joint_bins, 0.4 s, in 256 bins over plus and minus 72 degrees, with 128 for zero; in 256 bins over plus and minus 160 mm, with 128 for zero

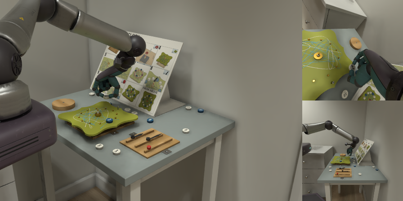R joints -37 75 -57 73 -91 -92 39, 567 168 58, 1 -1 -100, -33 94 -1, 9, tips 17 29 107, 18 63 108, 6 45 63, -10 41 57, -22 42 51. Torso joints 712. Base. Camera -263 -646 507, 75 55 -37, 59 -81 2

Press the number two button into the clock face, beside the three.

131 126 124 144 118 122 102 0 129 129 128 128 128 128 128 128 128 128 130 127 128 128 128 128 128 128 128
